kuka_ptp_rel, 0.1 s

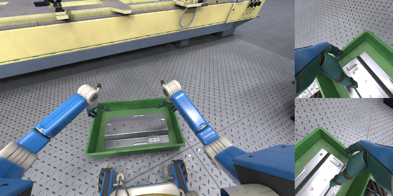R joints 26 18 -19 93 14 -107 115, 571 -169 236, 13 46 -88, 7 -89 -45, 92, tips 15 -6 124, 21 100 125, 4 101 125. L joints 33 41 -36 92 39 -95 128, 580 228 234, 13 -45 -88, -6 -89 45, 91, tips 15 6 124, 21 -100 126, 4 -100 125. Torso joints 51. Base. Head -6 48. Camera 131 -8 843, 66 -7 -74, -10 -99 0

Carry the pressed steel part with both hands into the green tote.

END
